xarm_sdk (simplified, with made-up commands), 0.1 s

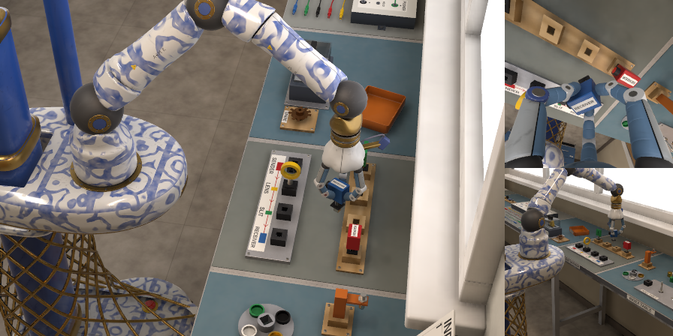R 586 1 135, 1 0 -100, -3 -100 0, 25, tips 0 -22 144, 16 9 143, -18 10 144. Base. Camera 627 -1306 1404, -13 72 -68, 98 18 0
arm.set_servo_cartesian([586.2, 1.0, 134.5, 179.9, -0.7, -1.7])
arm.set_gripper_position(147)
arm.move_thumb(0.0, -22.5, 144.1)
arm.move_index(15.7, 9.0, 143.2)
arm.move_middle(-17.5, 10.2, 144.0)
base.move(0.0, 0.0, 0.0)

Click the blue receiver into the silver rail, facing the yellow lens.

arm.set_servo_cartesian([559.8, -11.1, 135.3, 179.6, -0.2, -10.7])
arm.set_gripper_position(58)
arm.move_thumb(0.0, 7.5, 126.2)
arm.move_index(-16.7, -9.8, 117.3)
arm.move_middle(16.8, -12.3, 115.0)
base.move(0.0, 0.1, 0.0)
